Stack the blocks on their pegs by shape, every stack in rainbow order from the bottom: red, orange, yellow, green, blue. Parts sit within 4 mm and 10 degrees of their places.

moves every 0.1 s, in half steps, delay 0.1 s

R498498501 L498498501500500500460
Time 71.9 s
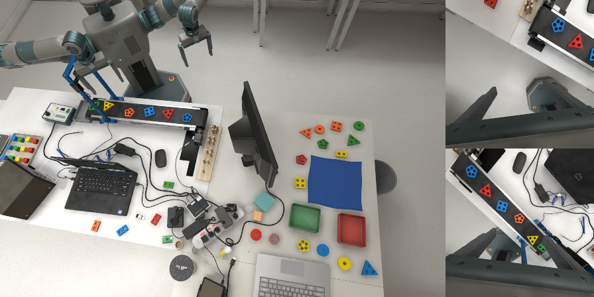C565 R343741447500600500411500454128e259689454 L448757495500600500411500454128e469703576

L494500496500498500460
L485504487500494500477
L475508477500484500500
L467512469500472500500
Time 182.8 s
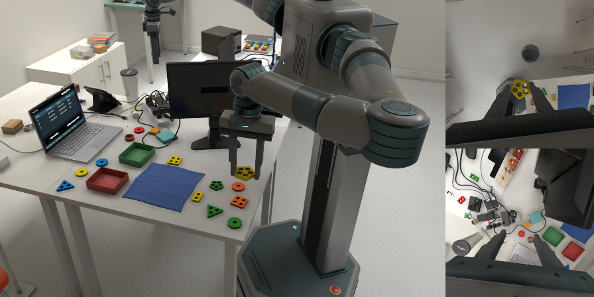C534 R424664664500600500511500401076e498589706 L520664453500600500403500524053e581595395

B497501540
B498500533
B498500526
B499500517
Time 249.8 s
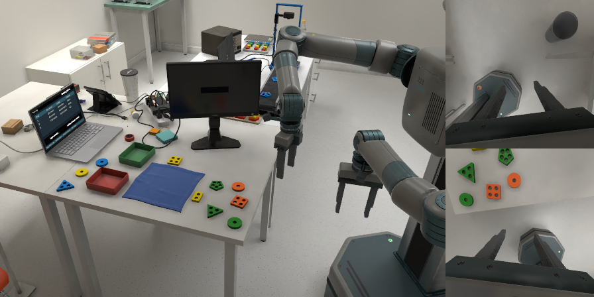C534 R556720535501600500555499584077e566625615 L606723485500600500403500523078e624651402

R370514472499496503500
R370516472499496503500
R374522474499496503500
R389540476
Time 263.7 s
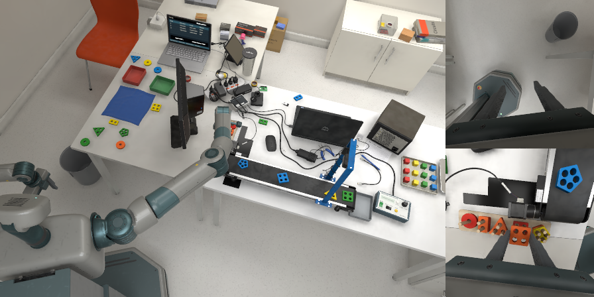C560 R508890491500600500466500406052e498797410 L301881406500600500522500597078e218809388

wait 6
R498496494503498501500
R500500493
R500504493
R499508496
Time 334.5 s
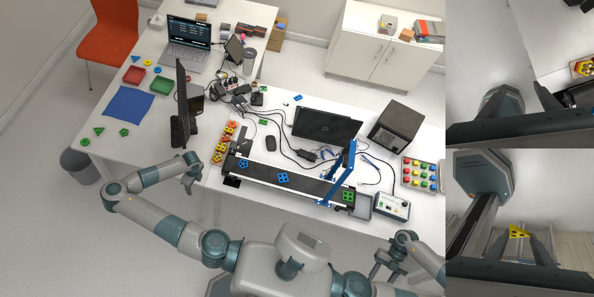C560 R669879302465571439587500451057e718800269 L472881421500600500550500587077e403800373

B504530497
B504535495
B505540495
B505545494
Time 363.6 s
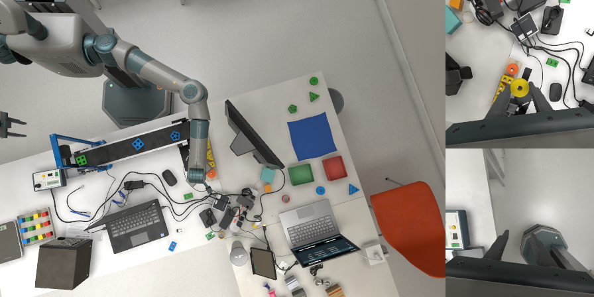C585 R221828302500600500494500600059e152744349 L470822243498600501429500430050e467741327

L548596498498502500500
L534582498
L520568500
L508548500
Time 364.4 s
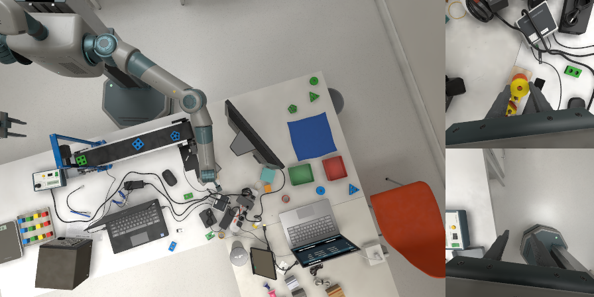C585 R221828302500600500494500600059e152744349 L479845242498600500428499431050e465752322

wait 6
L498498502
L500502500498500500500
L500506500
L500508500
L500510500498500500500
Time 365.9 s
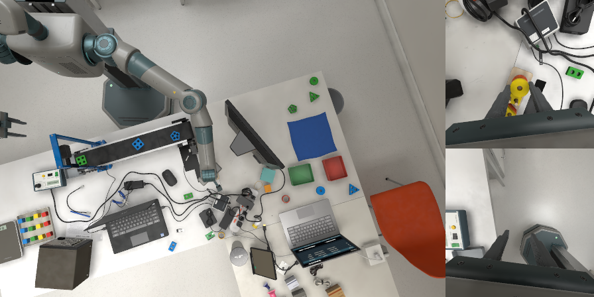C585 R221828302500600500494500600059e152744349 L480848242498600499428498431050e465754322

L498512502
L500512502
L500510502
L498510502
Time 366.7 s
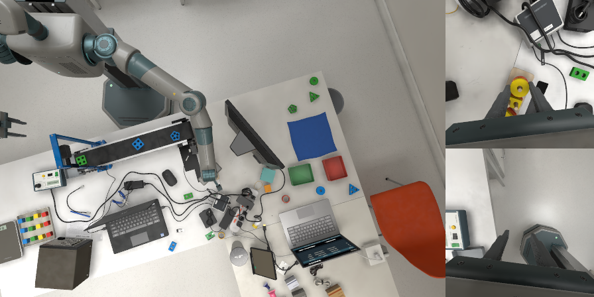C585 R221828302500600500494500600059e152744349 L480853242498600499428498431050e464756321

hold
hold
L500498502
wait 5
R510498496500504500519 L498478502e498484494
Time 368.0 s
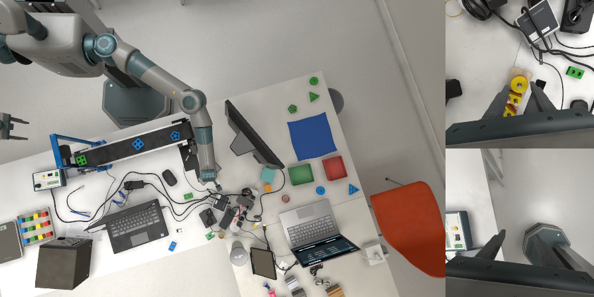C585 R225828300499600500502500600078e153743345 L479846242498600499428498431058e465753322

R542498476500544502500 L458374504500494500526
R542498478500546504500 L442376504502494500500
R542498476500548504500 L434378506502492500500
R540498478500548504500e536486436 L428382506502492500500
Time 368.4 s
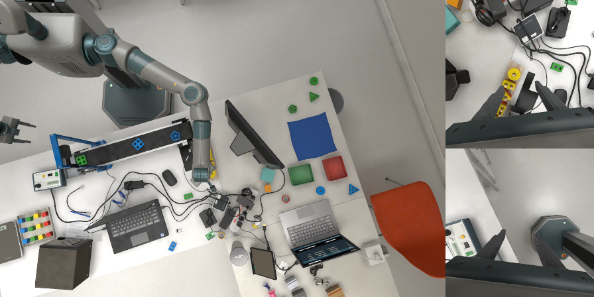C585 R232828296497600501529500596078e159742333 L472825242499600499430498428084e467744327

R540498478500546502500 L426382506500492500500
R538496480500546502500 L424382508502492500500e490452496
R538496480500546502500 L424382508502492500500e486450492
R536498480502548502500 L422382506502492500500e480448482
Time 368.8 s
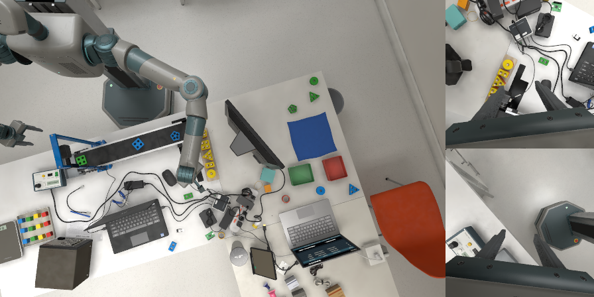C585 R239827292496600503555500583078e165740323 L459804243499600499434499425084e468737329

R536498480502548502500 L424384506502492500500e478450480
R536498482502548502500 L424384506502492500500e474450476
R536498482502546502500 L424384506502492500500e472448478
R536498482502546502500 L424384506500492500500e468446474
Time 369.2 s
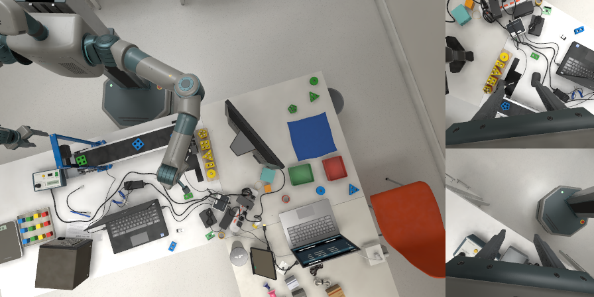C585 R246827288495600505577500564078e171738315 L446784243500600499438499421084e465728327

R536498482502546500500 L424384506500492500500e464444472
R536498482502546500500 L426388506502492500500e460444472
R534498482502546500500 L432392506502494500500e458444472
R536496482502548502500 L440408506500496500500
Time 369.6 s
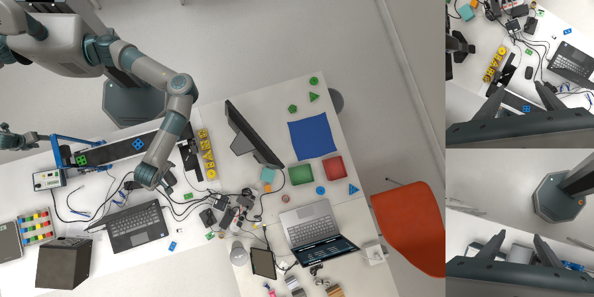C585 R252827285497600508592500540078e177738308 L433764243500600500442500419084e460718323

R536496482502548500500 L450424506500498500500
R538496482502548500500 L466446504
R536498482502546500500 L478464504
R536498482504546500500e530496474 L488480502
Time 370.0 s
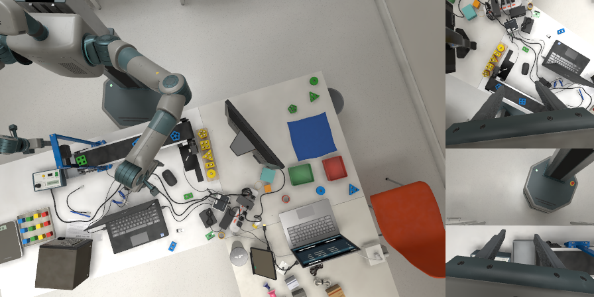C585 R259827281499599511599500511078e182738303 L425752244500600500443500418084e454711320

R536498482504546500500 L494492502
R536498482502546500500
R538498482502548498500
R538498480502548498500
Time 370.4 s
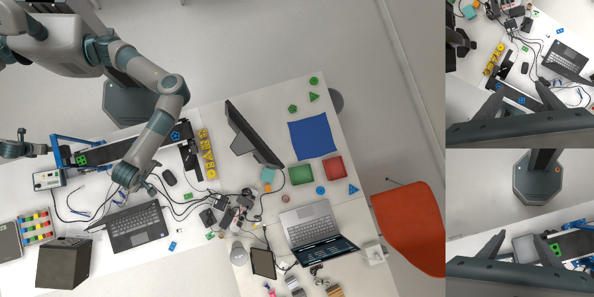C585 R265827278502599513599500483078e187737299 L424751243500600500443500418084e453710320

R538498480502548498500
R538496480502546498500
R540496480502546498500
R538496478502546498500
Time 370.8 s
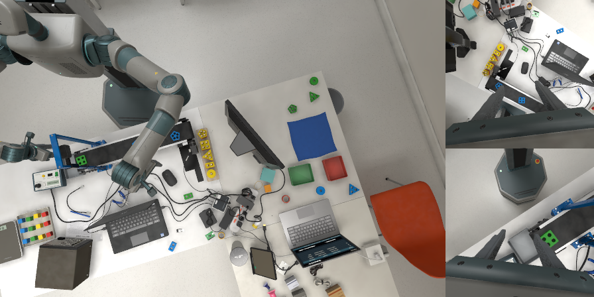C585 R272827274507599513589500455078e191738296 L424751243500600500443500418084e453710320

R540498478502546498500e524500482
R540498478502548498500e526496482
R542498478502548496500e524496484
R542496476502548496500
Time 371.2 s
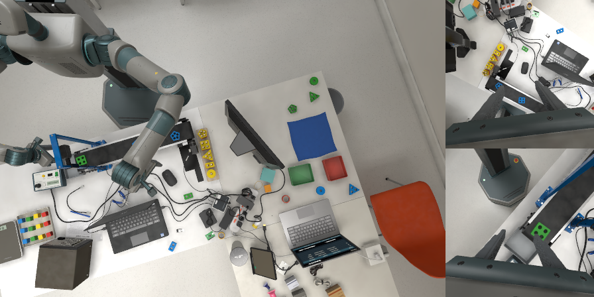C585 R280826270511599513573500432078e195738293 L424751243500600500443500418084e453710320

R542496474502546496500
R544498476502544496500
R542500476500542498500
R538504478500538498500
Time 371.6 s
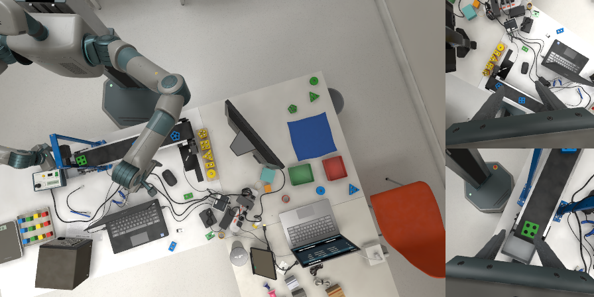C585 R287826265516598510551500414078e200737290 L424751244500600500443500418084e453710320

R534506480500532498500
R530512482500524498500
R528518484500516498500
R520522490
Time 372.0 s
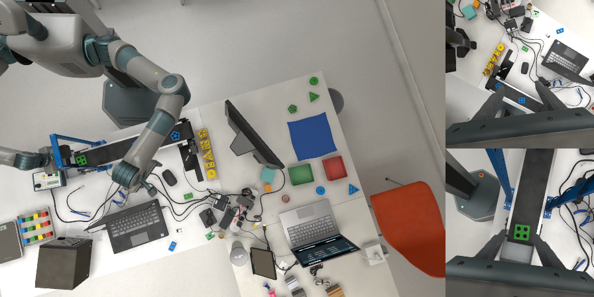C585 R294828262519598507534500406078e205738288 L424751244500600500443500418084e453710320

R510522496
R504514500
hold
hold
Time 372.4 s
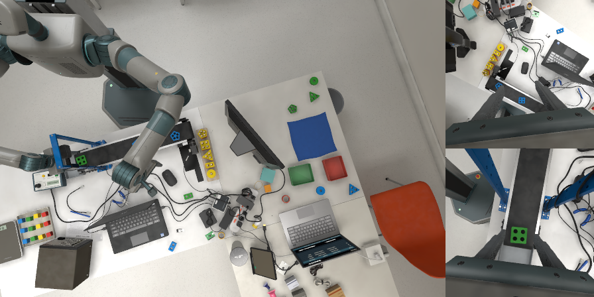C585 R296831260519598507532501405078e207740286 L424751243500600500443500418084e453710320

R498500502
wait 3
R496498502 L496496504
hold
R496498502
hold
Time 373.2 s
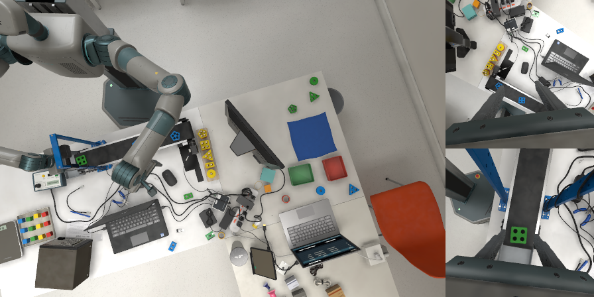C585 R296832260519598507532500405078e207741286 L424751244500600500443500418084e453710320

hold
R498512504500496500500
R498526504500490500500
R496542504500490500500
R496550504498492498500
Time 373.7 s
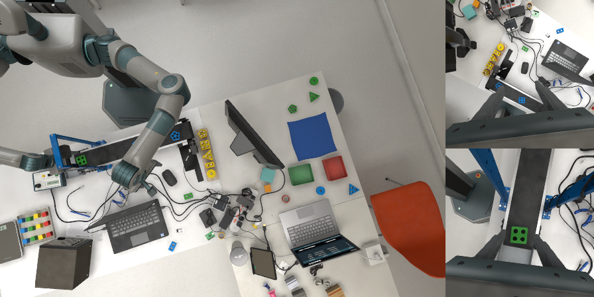C585 R296833260519598507534500406078e207742286 L424751244500600500443500418084e453710320

R496544502
R498532504
R500514502500500500500
hold
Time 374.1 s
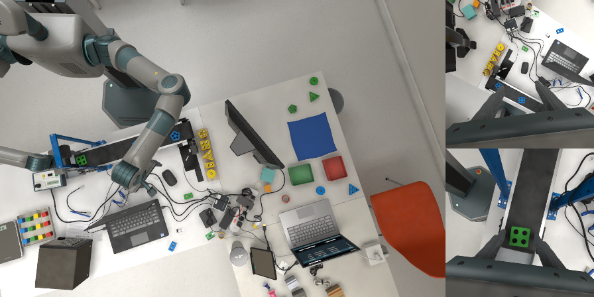C585 R295841261520598508538500407078e208747285 L424751244500600500443500418084e453710320

R498500502
R498500502500500500460
R498500502500500500460
R498498502500500500460
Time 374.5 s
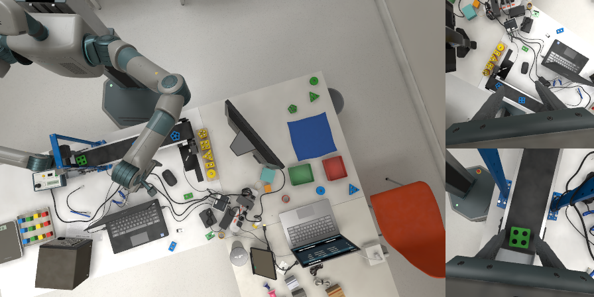C585 R295842261519598508538500407072e208747285 L424751244500600500443500418084e453710320

R498498502500500500490
R498498502500500500490
R498498502500500500490
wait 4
R498480502
R492464504
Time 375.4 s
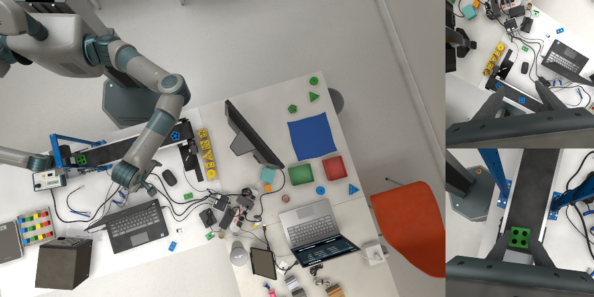C585 R295842261519598508538500407052e208748285 L424751244500600500443500418084e453710320

R468456516498502500500e470466518
R438460528500504500500
R406472542500508500500
R384484550500510500500
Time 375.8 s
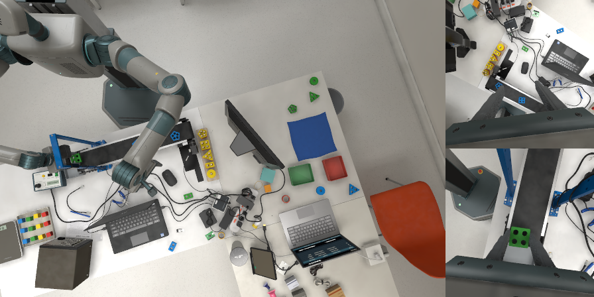C585 R289835263519598507536500407052e203743288 L424751244500600500443500418084e453710320

R374496554500510500500
R372500556502510500500
R374500554502510500500e402502592
R374500556502512502500e402502602
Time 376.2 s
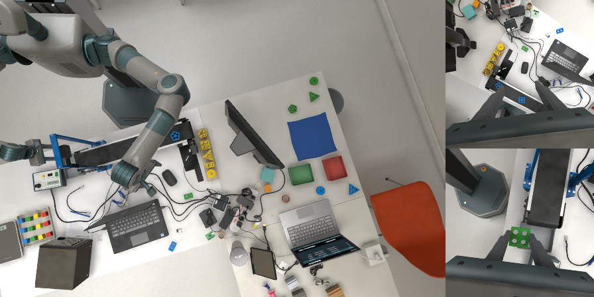C585 R267835272520598506530499405052e183742302 L424750244500600500443500418084e453710320

R372500556500512502500e410504608
R372502556500512502500e416510614
R372500556500512502500e420512622
R374502556502512500500e430516624 L498498502
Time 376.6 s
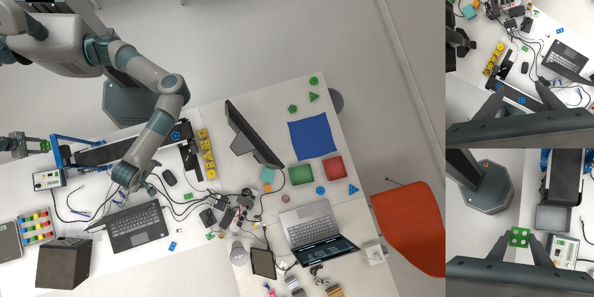C585 R245835281520598504523499403052e166742321 L424751244500600500443500418084e453710320

R374500556502510502500
R374502556502510502500
R378500554500510502500
R384500552500510502500
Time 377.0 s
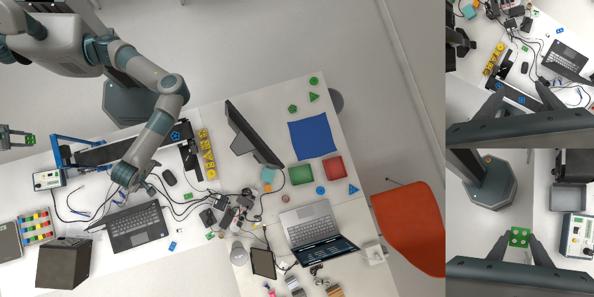C585 R223835290520598503517500401052e154746344 L424751244500600500443500418084e453710320

R400500544
R418500536500504502500
R442500526
R462500518
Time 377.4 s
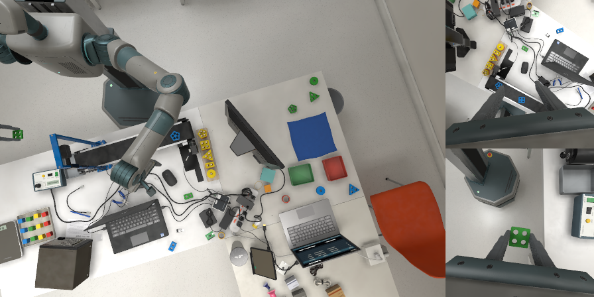C585 R205835297520598502513499401052e148750365 L424750244500600500443500418084e453710319

R482498510
R492498506500500500500
hold
R500498502
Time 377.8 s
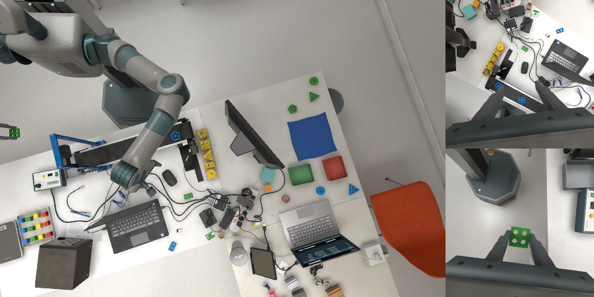C585 R202836299520598502512500401052e147751369 L424751244500600500443500418084e453710319

hold
hold
hold
R504498500
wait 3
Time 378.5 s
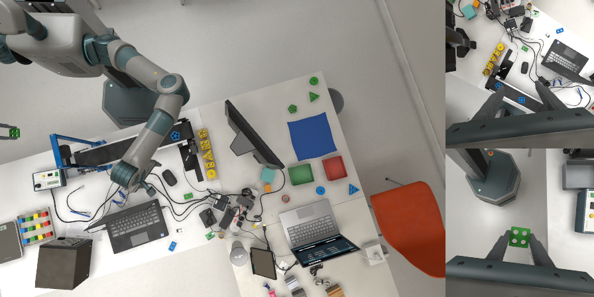C585 R202836299520598502512500401052e147751369 L424751244500600500443500418084e453710319

hold
B499502500
B497509502
B493518504
B489528505
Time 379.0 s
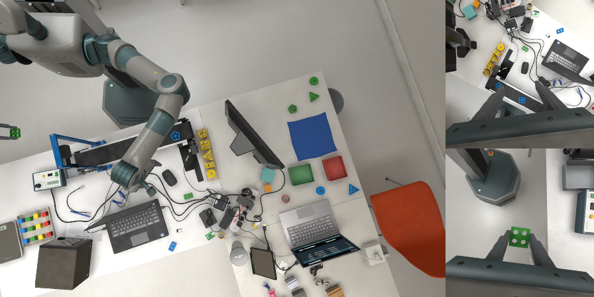C585 R203836299520598502513500401052e149751369 L424750244501600500443500418084e455710320

B485537507
B482545508
B480551510
B478556511
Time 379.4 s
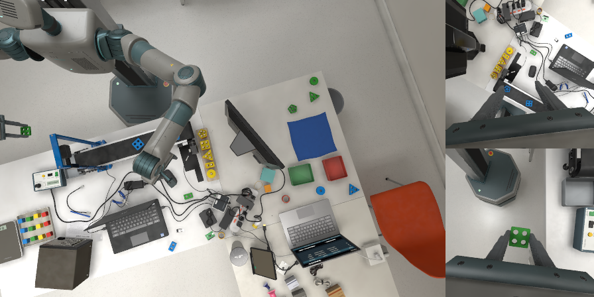C585 R221836302520598503515500401052e164751372 L444750252500600500445500417084e472710329

B476560512
B475563512
B475564512
B475563512
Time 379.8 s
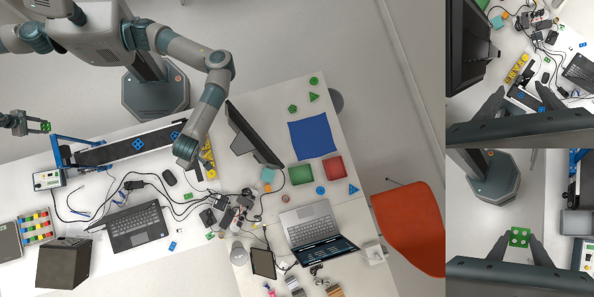C585 R250836309520598503518500402052e191751376 L474750266500600500448500415084e499710344

B476561512
B477557511
B479552510
B482546509
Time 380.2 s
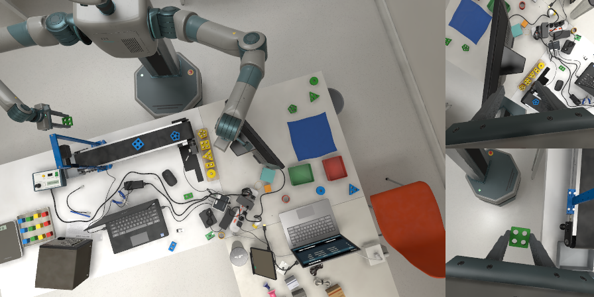C585 R280835316519598504521500402052e219751382 L506751282500600500451500413084e528710360

B485539508
B489530506
B492521504
B496511502
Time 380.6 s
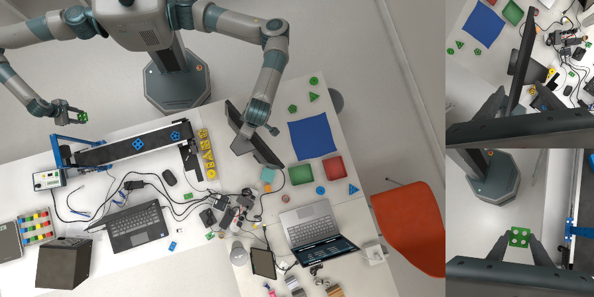C585 R299835322519598504524500403052e236751385 L526751293500600500453500412084e546710371

B498505501
B500506501
B499513502
B499522503
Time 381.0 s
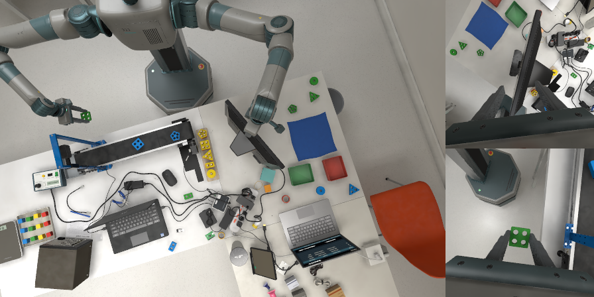C585 R303836323520598505524500403052e240751386 L529750294500600500453500412084e550710373

B498530505
B497536506
R504496502 B496542507
B496548508
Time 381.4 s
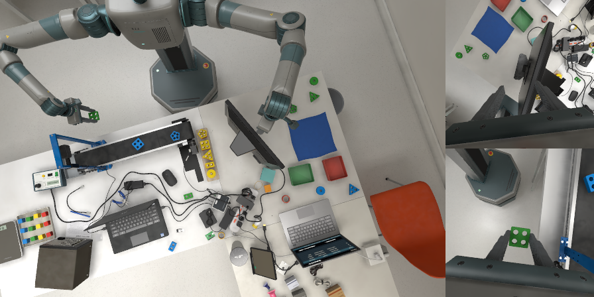C585 R316835323519598505526500403052e253751386 L544751298500600500455500411084e562710378

B496554509
B496558510
B495563510
B494566511
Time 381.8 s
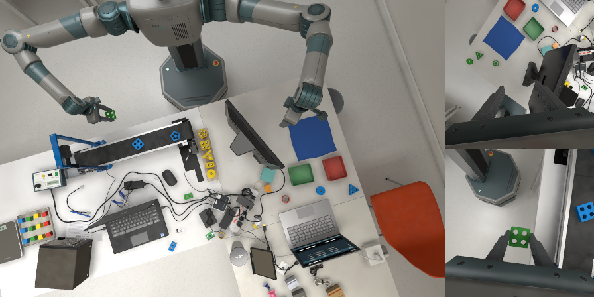C585 R341836325519598505528500404052e276751386 L569750306500600500457500410084e586710385

B494569512
B494571512
B494572512
B494572512
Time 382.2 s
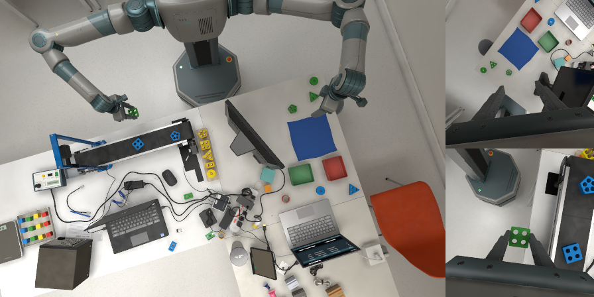C585 R374835328519598506531500405052e307751387 L602750317500600500460500408084e617710397

B494572512
B495571512
B495569511
B495566511
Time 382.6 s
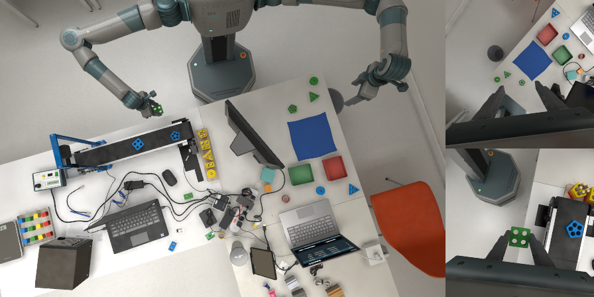C585 R409835333519598507535500406052e340751389 L637751330500600500463500407084e649710410

B495562510
B495558510
B495553509
B496548508
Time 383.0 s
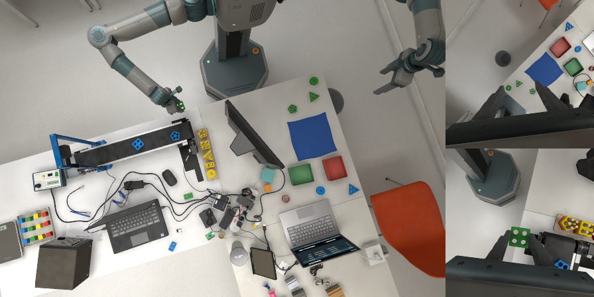C585 R439835338518598507538500407052e368751392 L668751342500600500466500406084e676710423

B497542507
B497536506
B498528505
B499521504
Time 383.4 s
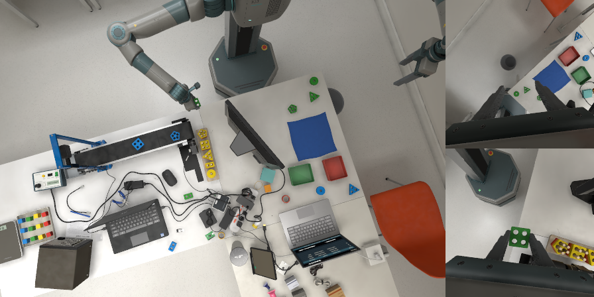C585 R460835342518598508540500408052e387751395 L688751351500600500468500405084e695710432

B499514502
hold
hold
hold
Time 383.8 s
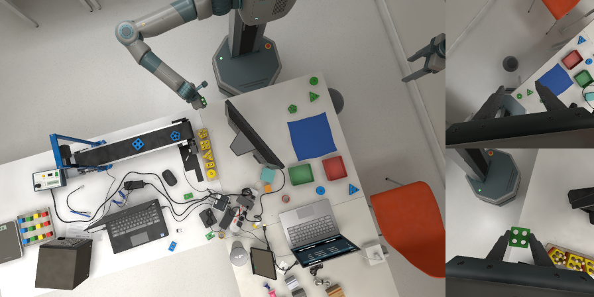C585 R467835344518598508540500408052e394751396 L695751354500600500469500405084e701710435

hold
hold
hold
R502498486
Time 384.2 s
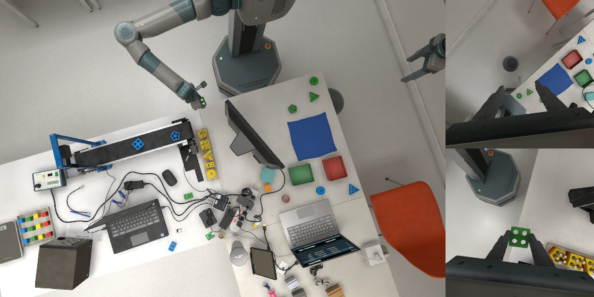C585 R466836344519598508540500408052e393751396 L694750354500600500469500405084e701710435

R502498464500502500500
R504500434500504500500
R506500408500508500500
R508500388498510500500
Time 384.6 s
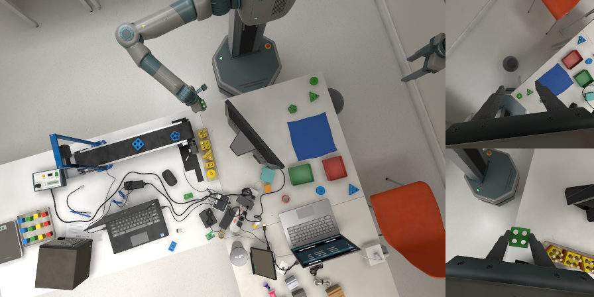C585 R467836338519598508539500408052e396750391 L694750354500600500469500405084e701710435

R508498378498512500500
R508498376498512500500e558480412
R508498374498512502500e564484410
R508498372496512502500e568490412
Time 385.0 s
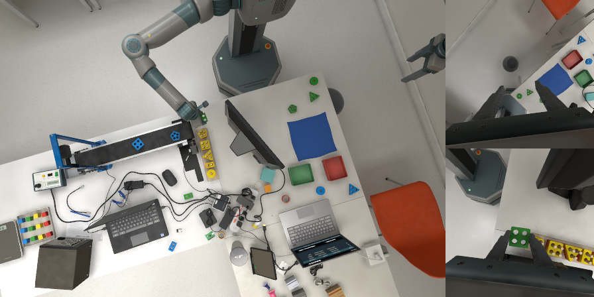C585 R468836318519598507533501406052e404748377 L694751354500600500469500405084e701710435

R508498374496512502500e572498414
R508504382496510500500e570502424
R508512396498510500500
R506526424
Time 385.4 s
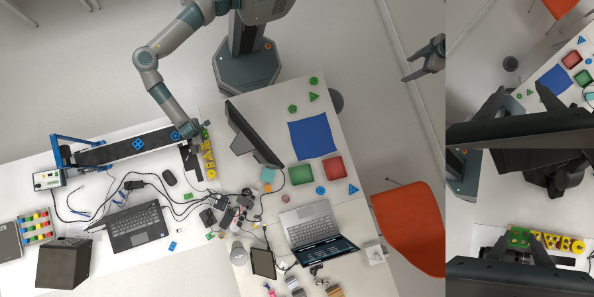C585 R470836295519598506527500404052e416747363 L694751354500600500469500405084e701710435

R504536452
R500538478
R498530494
R498516500
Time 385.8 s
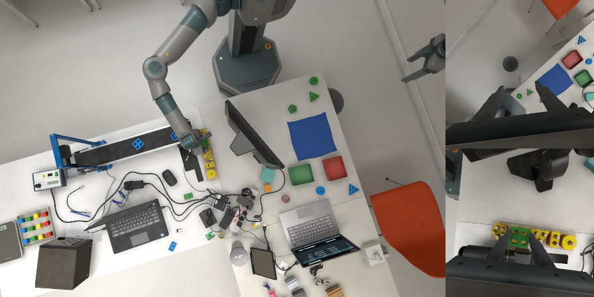C585 R471842284520598505524500403052e424750355 L694751354500600500469500405084e701710435

hold
hold
hold
hold
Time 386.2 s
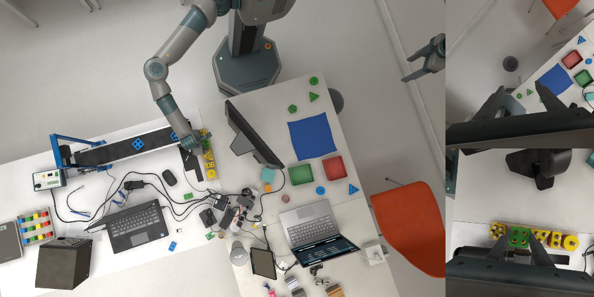C585 R471844284519598504524500403052e424751355 L694751354500600500469500405084e701710435

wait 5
R500502502
R500506502500500502500
R500510504
R500510502
R500512502
